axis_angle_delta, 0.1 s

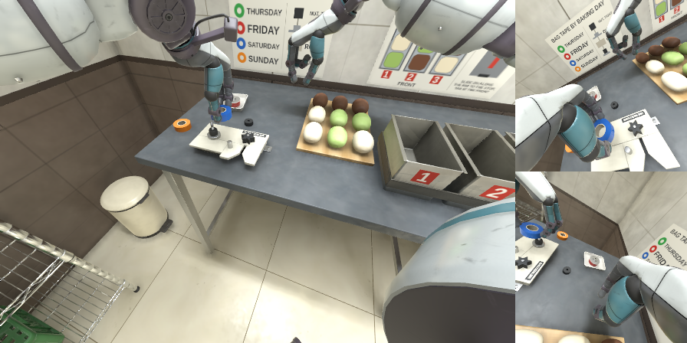R 670 -506 1002, -1 1 -100, 94 35 0, 7, tips 21 39 153, 24 78 155, 9 54 93. L 663 -223 989, 0 -1 -100, -73 69 -1, 48, tips 21 -24 153, 30 -92 154, 5 -93 154. Base. Camera 244 -46 1226, 56 -39 -73, -57 -82 0

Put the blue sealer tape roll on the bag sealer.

right position: 0.0 0.0 0.0; gripper: 0.7; thumb: 0.0 0.0 0.1; index: 0.0 -0.1 -0.1; middle: 0.0 0.0 0.1
left position: 3.0 1.8 -1.5; rotation: 0.36 -0.44 0.82 0.7; gripper: 3.3; thumb: 0.1 -1.0 -0.2; index: -0.1 0.7 -0.1; middle: 0.0 0.4 -0.1
